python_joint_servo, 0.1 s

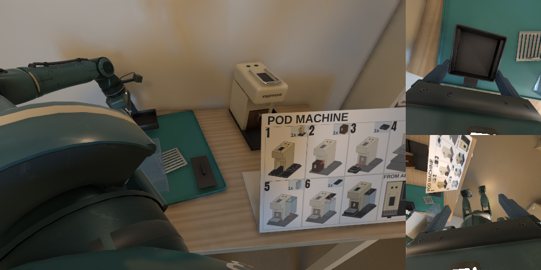R joints 152 3 -123 48 -27 115 -140, 411 -64 552, 0 0 -100, 0 -100 0, 110. L joints 89 111 -101 80 106 -69 -58, 254 670 81, 25 -11 -96, -39 -92 0, 99. Torso joints 351. Base. Head 50 41. Camera 83 65 507, 48 58 -66, 77 -64 0
right.servo_j([2.657, 0.051, -2.155, 0.841, -0.475, 2.010, -2.435])
right.gripper.move(0.110)
left.servo_j([1.550, 1.931, -1.771, 1.403, 1.855, -1.200, -1.004])
left.gripper.move(0.099)
torso.move(0.351)
base.move(0.000, 0.000, 0.000)
head.move(0.880, 0.720)

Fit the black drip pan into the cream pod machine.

right.servo_j([2.657, 0.052, -2.155, 0.842, -0.475, 2.009, -2.436])
left.servo_j([1.544, 1.935, -1.767, 1.445, 1.846, -1.179, -0.942])
left.gripper.move(0.088)
